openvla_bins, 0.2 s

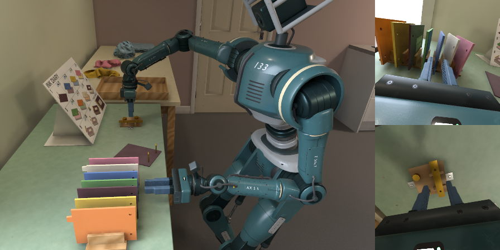R -265 -62 1290, -5 89 44, 11 45 -89, 40. L -117 185 824, -99 1 -14, -13 -46 88, 22. Base. Camera 604, 5 -89 -45

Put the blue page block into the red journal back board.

126 130 130 128 128 128 94 128 128 128 128 128 128 52 128 128 128
